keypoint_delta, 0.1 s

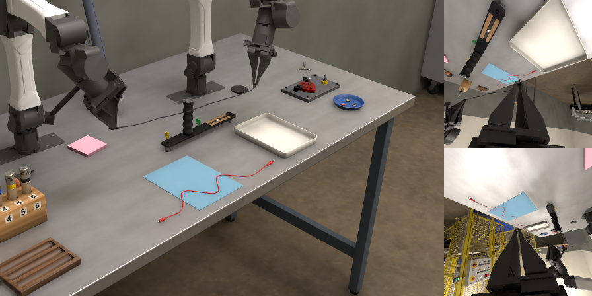R -227 758 1415, 60 77 23, -39 3 92, 6. L 130 777 1746, -18 82 -54, 97 6 -23, 6. Camera 937, 2 50 87, 100 -4 0

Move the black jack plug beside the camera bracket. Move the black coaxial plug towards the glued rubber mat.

R501499535498501506502500496 L494500547492498500505499497
